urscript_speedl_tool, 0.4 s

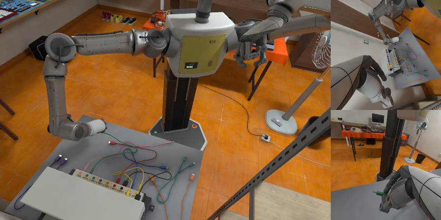R -334 834 568, -28 90 32, 82 5 57, 0, tips 18 41 122, 19 61 123, 7 47 73, -11 44 65. L 300 357 510, 11 86 -49, 99 -8 8, 10, tips 17 -32 122, 18 -70 124, 7 -47 80, -11 -44 71. Base. Camera 923, 3 76 65, 100 -4 0

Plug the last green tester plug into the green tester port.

speedl(in_tool([0.030, 0.008, -0.158, 0.29, -0.03, -0.61]), a=5) # right
rq_move(255) # right
set_thumb([0.000, 0.000, 0.000]) # right
set_index([0.000, 0.000, 0.000]) # right
set_middle([0.000, 0.000, 0.000]) # right
set_ring([0.000, 0.000, 0.003]) # right
speedl(in_tool([0.000, 0.000, 0.000, 0.00, 0.00, 0.00]), a=5) # left
rq_move(230) # left
set_thumb([0.000, 0.000, 0.000]) # left
set_index([0.000, 0.000, 0.000]) # left
set_middle([0.000, 0.000, 0.000]) # left
set_ring([0.000, 0.000, 0.000]) # left
set_base([0.000, 0.000, 0.000])
